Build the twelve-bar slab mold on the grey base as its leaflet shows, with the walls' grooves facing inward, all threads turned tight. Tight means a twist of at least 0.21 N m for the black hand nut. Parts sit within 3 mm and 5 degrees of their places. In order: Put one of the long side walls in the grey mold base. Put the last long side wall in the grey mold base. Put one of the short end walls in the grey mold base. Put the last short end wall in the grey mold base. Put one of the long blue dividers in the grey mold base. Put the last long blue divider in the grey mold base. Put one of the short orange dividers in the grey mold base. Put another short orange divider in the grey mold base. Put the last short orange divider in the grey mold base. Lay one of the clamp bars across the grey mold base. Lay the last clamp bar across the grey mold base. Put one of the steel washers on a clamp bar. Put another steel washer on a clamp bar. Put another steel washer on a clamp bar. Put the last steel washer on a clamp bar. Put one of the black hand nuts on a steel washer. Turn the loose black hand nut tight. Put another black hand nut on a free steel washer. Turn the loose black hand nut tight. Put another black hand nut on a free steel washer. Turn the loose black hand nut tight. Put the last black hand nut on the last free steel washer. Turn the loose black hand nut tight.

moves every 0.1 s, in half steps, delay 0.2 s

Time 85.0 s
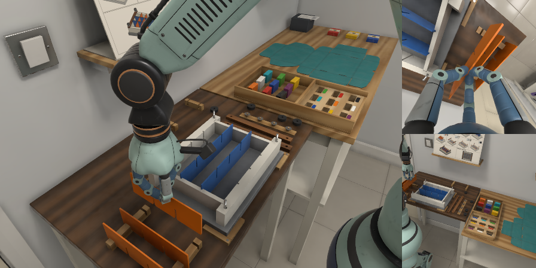C537 R481604338501600500443500418000t500491646i504504646m494504645e548487331

R560492594
R563498600
R563500600
R565500601
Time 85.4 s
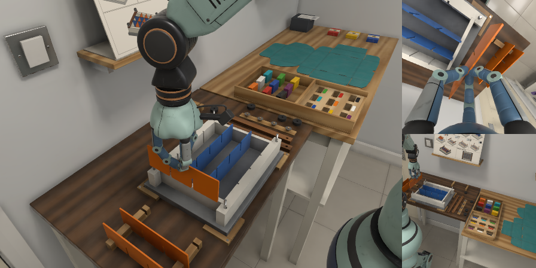C537 R490598353501600499443499418000t500491646i504504646m494504645e557484334

R564500603
R563502600
R563502600
R561504597
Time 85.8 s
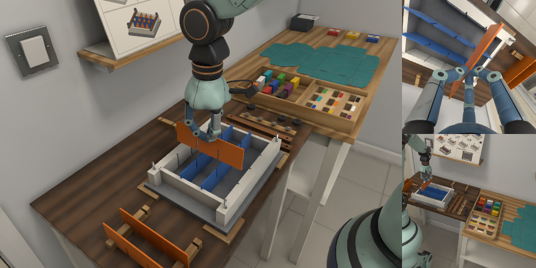C537 R505597375500600498443499418000t500491646i504504646m494504645e563483338

R542518571
R525530541
R510524516
hold
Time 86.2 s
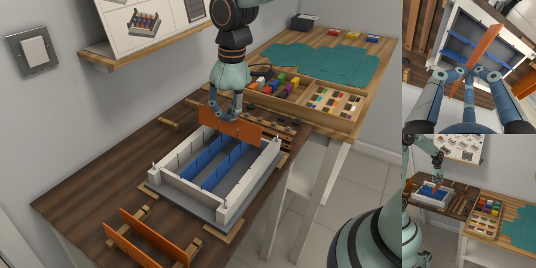C537 R517599394500600498443499418000t500491646i504504646m494504645e564484344

hold
R500500500
R500502500501500498500
R501506498503498499500
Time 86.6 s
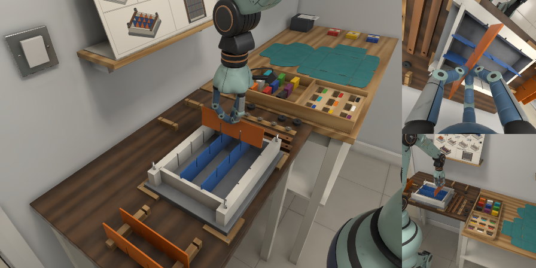C537 R518602396501600499443500418000t500491646i504504646m494504645e563485346

R502510496505496498500
R504514497
R503516499
R500516500
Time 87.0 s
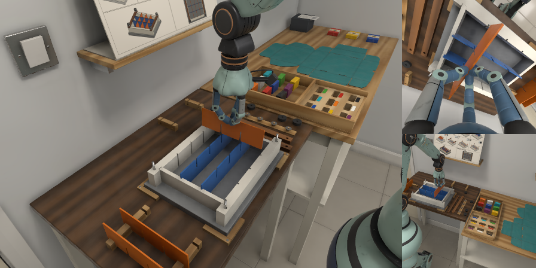C537 R518603395502600501445502417000t500491646i504504646m494504645e562485346

R500516500
R500512500
R500508500
R498506499
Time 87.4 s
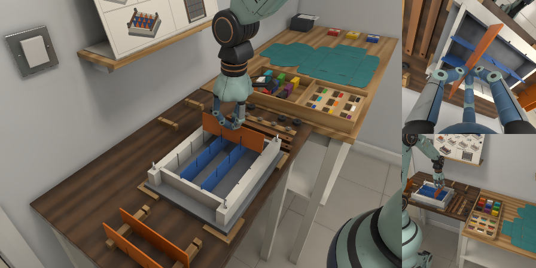C537 R519607395502600501445503417000t500491646i504504646m494504645e561486347

R499504497
R500502500
hold
R501502503
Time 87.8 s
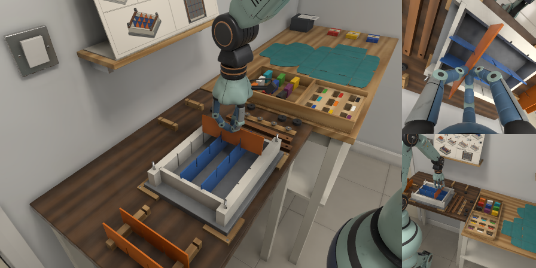C537 R519608395502600501445503417000t500491646i504504646m494504645e560486348

hold
hold
R500502500
hold
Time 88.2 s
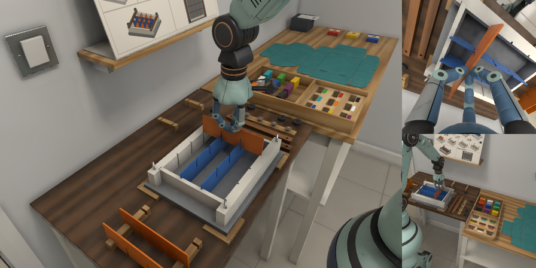C537 R519609395502600501445502417000t500491646i504504646m494504645e560486348

R500502500
R500502500
hold
hold
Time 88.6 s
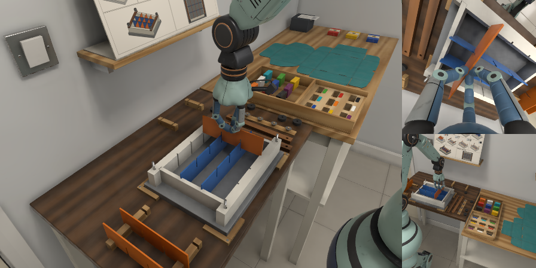C537 R519609395502600501445503417000t500491646i504504646m494504645e560486348

hold
R500510500
R500520500
R500522500
R500522500
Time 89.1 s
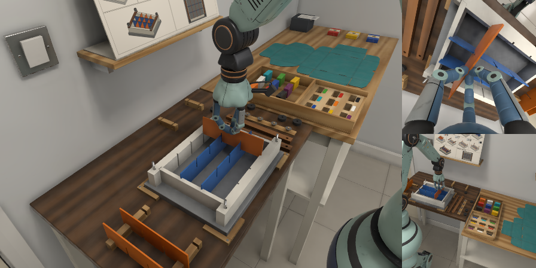C537 R519611395502600501445503417000t500491646i504504646m494504645e559487349

R501526498
R501530498
R500526500
R500516500
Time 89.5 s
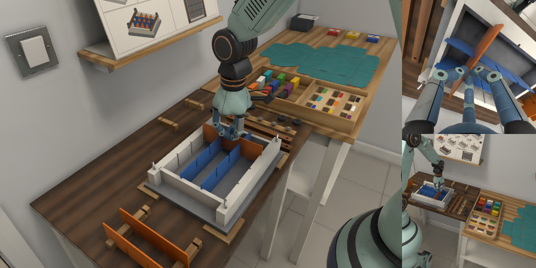C537 R519616395502600501445503417000t500491646i504504646m494504645e557489351

R500506500
R500502500
hold
hold
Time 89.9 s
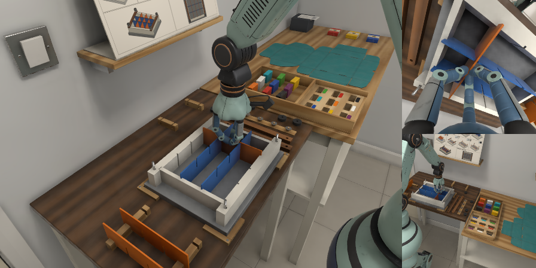C537 R519619395502600502445503417000t500491646i504504645m494504645e555490353

Rt500511494i487492491m513492492
Rt500499500i499500500m501500500
Rt500498500i502501500m498501500
Rt500496500i503502500m497502500
Rt500495500i507503500m495502500
Rt500494500i507503500m495502501
Rt500497500i507502500
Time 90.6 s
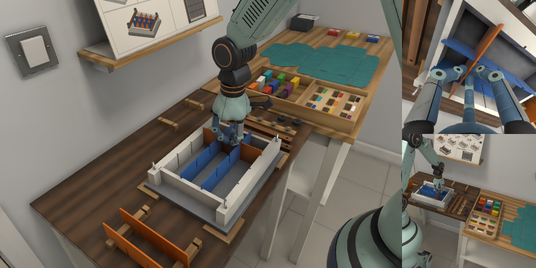C537 R519619395502600502445503417005t500487646i507506646m491506645e555490353

Ri507502501m496502501
R500492500i507502501m495502501
R500472500i506502502m495502501
R500468500m498501501
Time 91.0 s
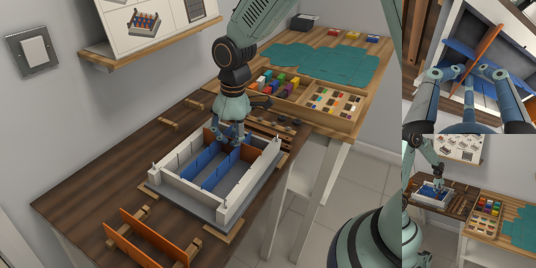C537 R519619395502600501445502417014t500483646i512508645m488507646e555490353

Ri500500501
R500498500i498499500m501500500
hold
hold
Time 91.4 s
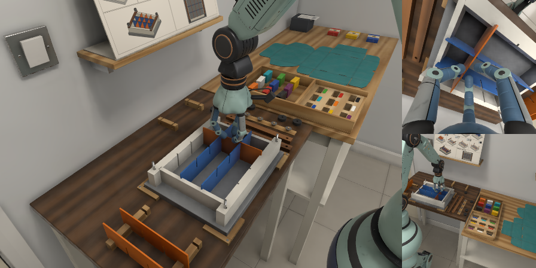C537 R519615395502600502445503417020t500483646i516509647m484509647e558488351

R492490485t500499501i500501500m500500499
R478482467
R460488439t500499500m499500500
R448498418497500501500
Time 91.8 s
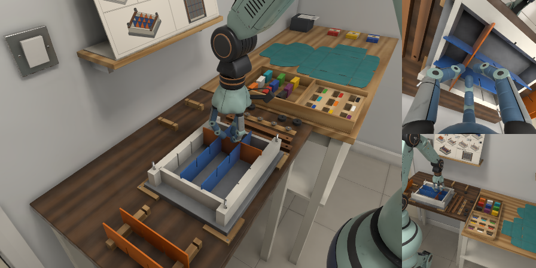C537 R517613393502600502445503417018t500483647i515509647m485509646e558488350

R440500410
R440502408
R439502405497502501500
R440502408
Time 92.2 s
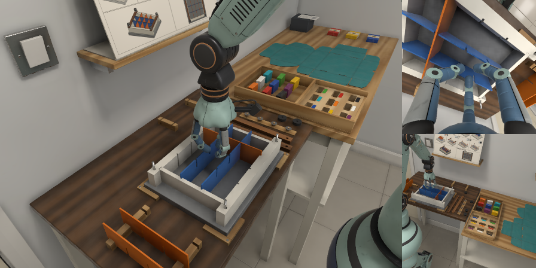C537 R506612376502600501445502417020t500482646i515509647m484509646e556487344

R440502408
R440502408496500503500
R439504405
R440502408
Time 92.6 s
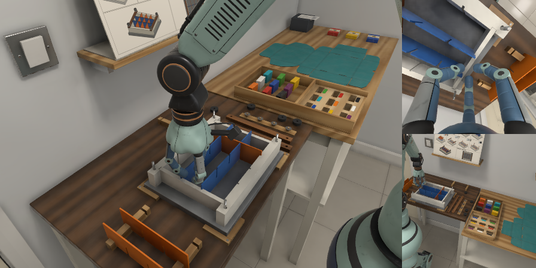C537 R493613355502600501444502417020t500482646i515509647m484509647e550488338

R440502408497502501500
R442504411
R457508431
R472512456497500501500
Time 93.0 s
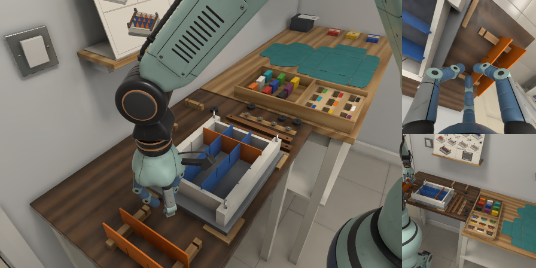C537 R479613335502600500443501418020t500482646i515509647m484509647e543491331

R487508481
R495502496497500501500
hold
hold
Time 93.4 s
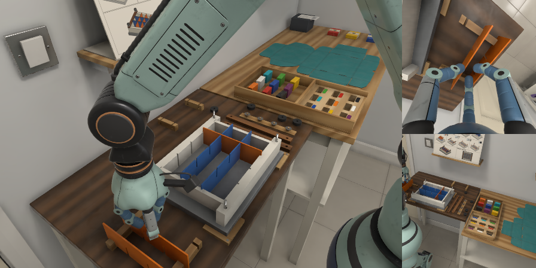C537 R474615327502600499443500418020t500482646i515509647m484509647e537494328

R499518502
R498534504502500501500
R498538504
R499532502
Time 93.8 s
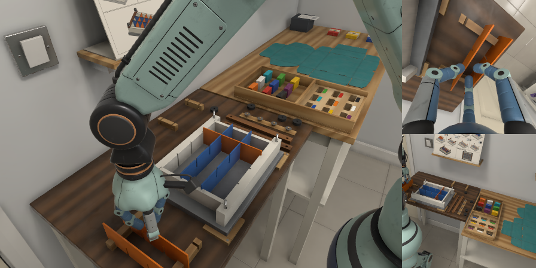C537 R474617327501600499443500418020t500482646i515509647m484509647e537494328

R502518501
hold
hold
R500500500
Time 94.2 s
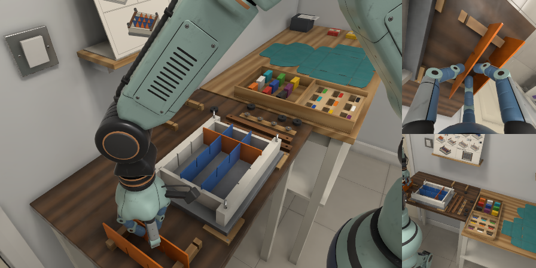C537 R474623328501600499443500418020t500482646i515509647m484509647e533497328

Rt500504500i495497500m504498500
hold
Rt500504500i495497500m504498500
Rt500504500i495497499m505498500
Rt500504500i495497499m504498500
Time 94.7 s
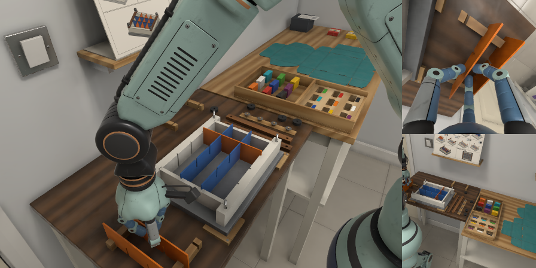C537 R474623328501600500443500418014t500485646i512508647m486508647e533497328

Rt500504500i495497500m505497500
Rt500501500i496497500m505497500
Rt500499500i496497500m503498500
Rt500509495i490493493m510494493
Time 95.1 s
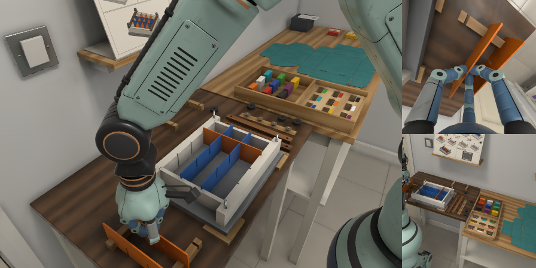C537 R474623328501600500443500418005t500488647i508505647m491506647e533497328

Rt500518490i481488485m519489485
R500498500t500523486i474485476m526485477
R500490500i475485478m525486479
R501478503t500521487
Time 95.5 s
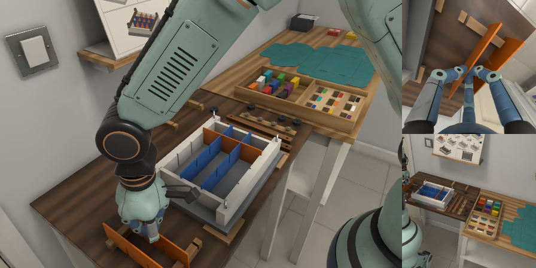C537 R474623328501600500443500418000t500489646i505503646m494504646e533497328

R507460510
R514444522
R531434548
R544434571
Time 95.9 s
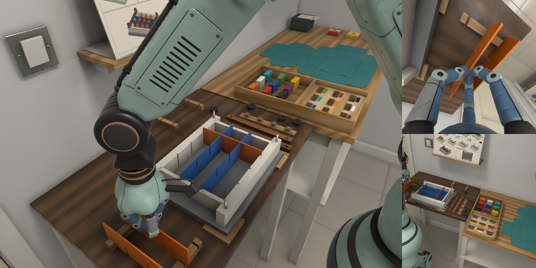C537 R474618329501600500443500418000t500490646i505503646m494503645e536494328

R552436582
R555444585
R556452588
R558462593
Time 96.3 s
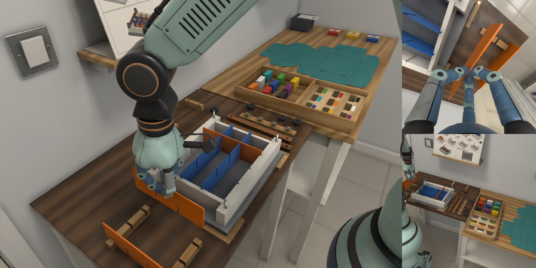C537 R483604342501600499443500418000t500490646i505503646m494503645e550487332

R559480596
R561498597
R561516597
R556526593
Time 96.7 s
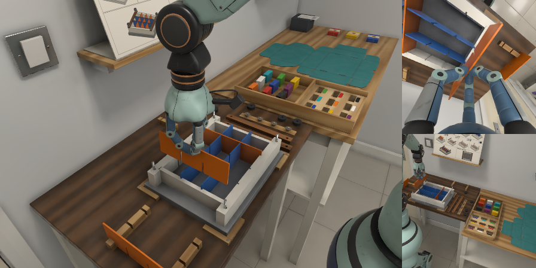C537 R496595362500600499443499418000t500490646i505503646m494503645e561483335

R544530571
R529526547
R514516522
hold
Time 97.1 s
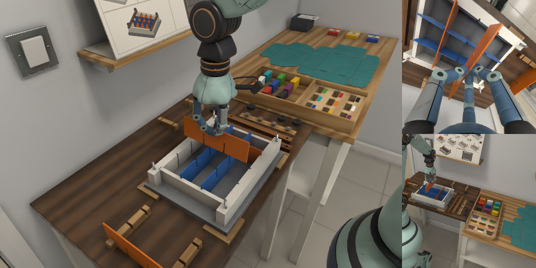C537 R508600381500600498443499418000t500490646i505503646m494503645e562484341

hold
hold
R504506497502498496500
R504512495
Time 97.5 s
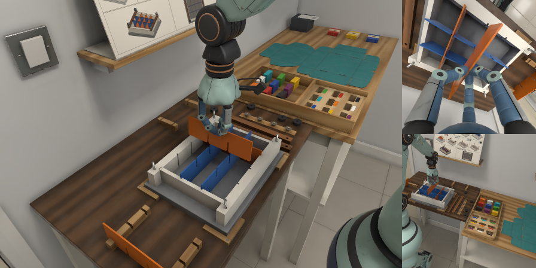C537 R509602384501600499443500418000t500490646i505503646m494503645e561484342

R502516496
R501516498
R500516500
R500516500
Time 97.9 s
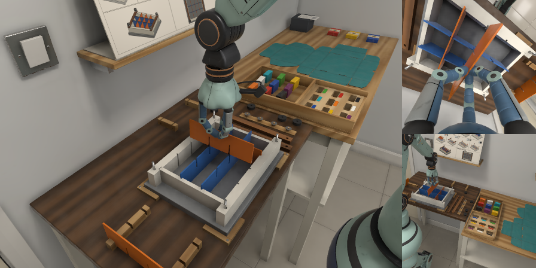C537 R510604383503600500444501417000t500490646i505503646m494503645e560485343

R500512500
R500508500
R498506499
R499504497
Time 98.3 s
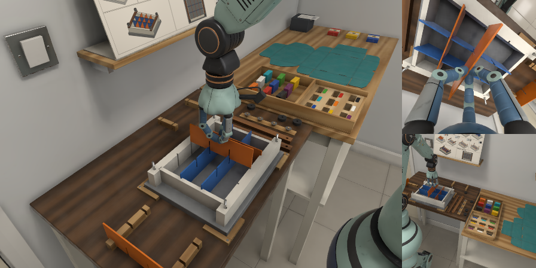C537 R510608383503600500444501417000t500490646i505503646m494503645e559486344

hold
R502500501
R501502503
R501502503
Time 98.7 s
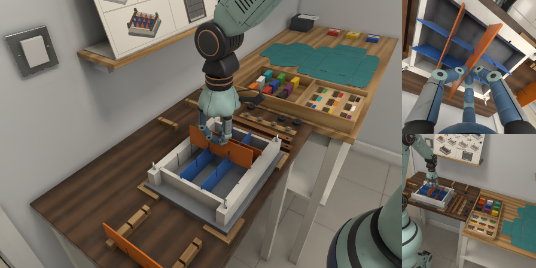C537 R510609383502600500444501417000t500490646i505503646m494503645e558486344

R500502500
hold
R501502498
R500504500
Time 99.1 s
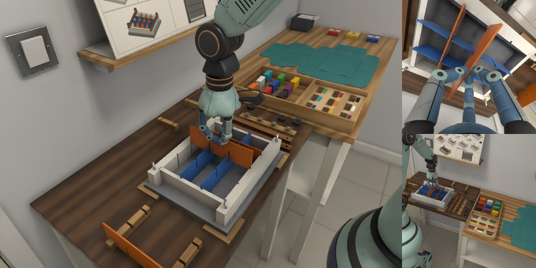C537 R510609383502600500444501417000t500490646i505503646m494503645e558486344

hold
hold
hold
R500510500
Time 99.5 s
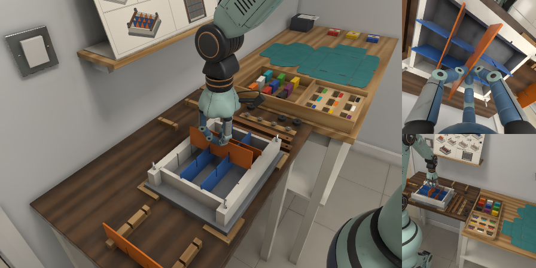C537 R510610383502600500444501417000t500490646i505503646m494503645e558486345

R500520500503500499500
R500522500
R500520500
R500526500
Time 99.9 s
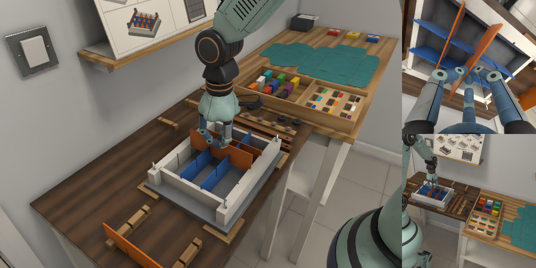C537 R510612383503600501444502417000t500490646i504503646m494503645e556487345

R500530500
R500526500
R500516500
R500508500
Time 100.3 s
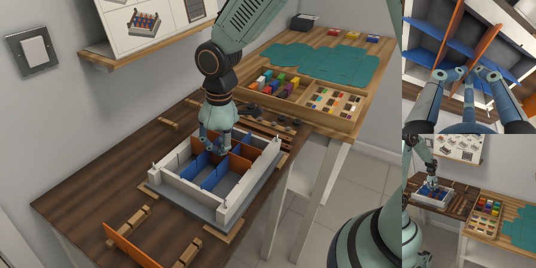C537 R510618383503600501444502417000t500490646i505503646m494503645e553489348

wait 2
Rt500511494i487492491m513492491
Rt500499500i499500500m501500500
Rt500498500i502501500m498501500
Rt500496500i503502500m497502500
Rt500494500i507504500m494503500
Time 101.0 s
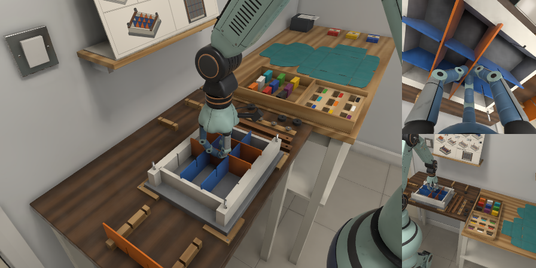C537 R510619383503600501444502417000t500490646i505504646m494504646e552490348

Rt500493500i507503500m494503500
Rt500497501i507503501m494503501
Ri508503501m493503501
R500492500t500502500i508503502m493503502
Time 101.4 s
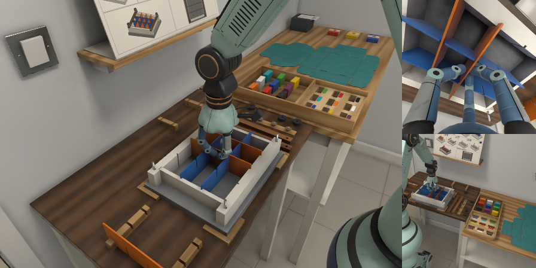C537 R510620383503600501444502417010t500483646i508506645m491506645e552490348

R500474500t500501500i508502502m493503502
R500470500m497501502
R501482498i500499500m501500500
Ri497499500m502499500
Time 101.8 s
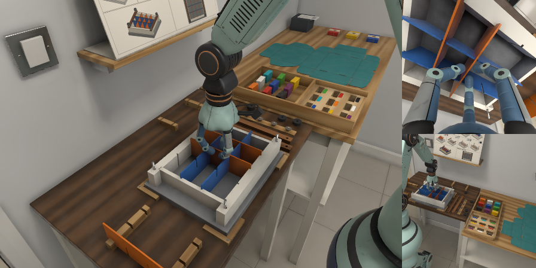C537 R510617383503600501444502417020t500483646i516509647m484509646e554489347

hold
hold
R491492487t500499500i500501500
R480484471
